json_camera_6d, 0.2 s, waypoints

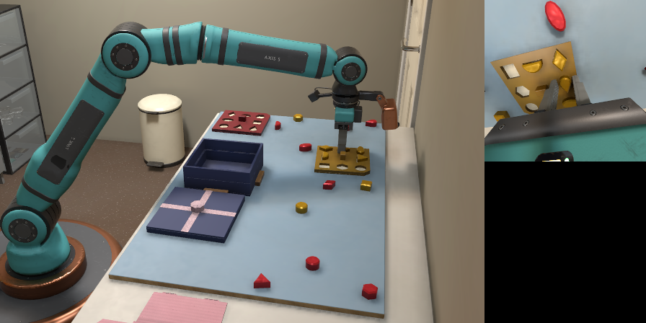R 269 -42 1498, 1 89 46, 18 -46 87, 28. Base. Camera 695, -1 -89 -46
{"arm": {"position": [0.269, -0.042, 1.498], "rotation": [-0.984, -0.072, 0.162, 0.177, -0.457, 0.872], "gripper": 0.028}, "base": [0.000, 0.000, 0.000]}

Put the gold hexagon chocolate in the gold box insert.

{"arm": {"position": [0.269, -0.050, 1.493], "rotation": [-0.984, -0.071, 0.163, 0.177, -0.458, 0.871], "gripper": 0.036}, "base": [0.000, 0.000, 0.000]}
